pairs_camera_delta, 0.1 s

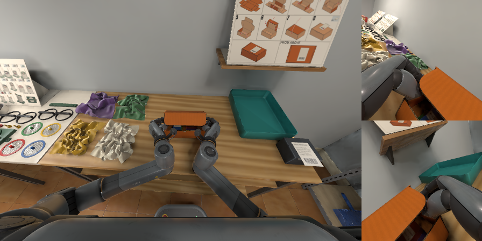R 122 7 629, -33 -39 86, 91 -39 17, 3, tips 17 41 123, 25 64 125, 6 58 123, -14 65 120. L -88 2 634, 32 -38 87, 90 40 -16, 0, tips 17 -37 123, 24 -54 126, 6 -52 124, -13 -49 120. Base. Head 0 50. Camera 1397, 0 -64 -77

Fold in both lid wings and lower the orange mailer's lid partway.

R: position x=-2 y=+0 z=+2 rotation rx=-0.4 ry=-0.3 rz=-0.5 grip=+3 thumb thumb_x=+0 thumb_y=-2 thumb_z=+0 index index_x=+0 index_y=+1 index_z=+0 middle middle_x=+0 middle_y=+3 middle_z=+0 ring ring_x=+0 ring_y=+3 ring_z=+0 | L: position x=+3 y=+2 z=+3 rotation rx=-0.7 ry=+0.2 rz=+0.8 thumb thumb_x=+0 thumb_y=-17 thumb_z=-7 index index_x=-1 index_y=+17 index_z=-7 middle middle_x=+0 middle_y=+0 middle_z=+0 ring ring_x=+0 ring_y=-1 ring_z=+0 | base forward=+0 left=+0 turn_left=+0.0
